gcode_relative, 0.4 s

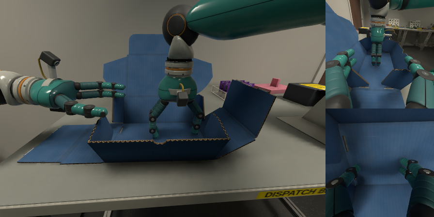R 483 -34 869, 0 1 -100, -6 100 1, 89, tips 0 -54 146, 12 53 147, -12 52 147. L 464 116 965, 4 -99 -13, -100 -4 1, 114, tips 0 67 146, 12 -65 147, -12 -63 147. Base. Head 0 25. Camera 198 0 1066, 91 0 -42, 0 -100 0

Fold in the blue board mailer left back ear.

T1 G91 G1 X0.0 Y0.0 Z0.0 A0.0 B0.0 C0.0 S74.8
T1 M100 (thumb) 0.0 -0.6 -1.0
T1 M100 (middle) 0.0 1.0 0.4
T2 G91 G1 X-17.5 Y0.4 Z-6.3 A-1.7 B-1.9 C0.2 S111.4
